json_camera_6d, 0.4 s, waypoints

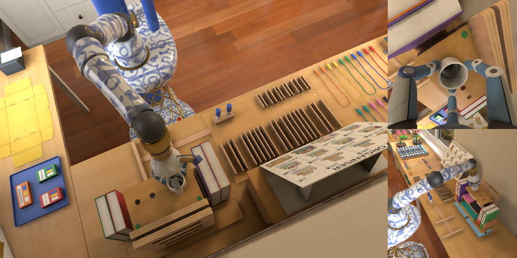R -55 160 795, 20 66 73, -61 66 -43, 52, tips 0 -34 146, 29 17 146, -30 17 146. Base. Camera 1129, -9 -42 -90
{"arm": {"position": [-0.055, 0.160, 0.795], "rotation": [0.765, 0.361, -0.533, -0.613, 0.660, -0.434], "gripper": 0.052, "thumb": [0.000, -0.034, 0.146], "index": [0.029, 0.017, 0.146], "middle": [-0.030, 0.017, 0.146]}, "base": [0.000, 0.000, 0.000]}

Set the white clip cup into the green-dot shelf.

{"arm": {"position": [-0.054, 0.165, 0.804], "rotation": [0.765, 0.360, -0.533, -0.613, 0.660, -0.434], "gripper": 0.037, "thumb": [0.000, -0.023, 0.143], "index": [0.017, 0.009, 0.142], "middle": [-0.016, 0.009, 0.142]}, "base": [0.000, 0.000, 0.000]}
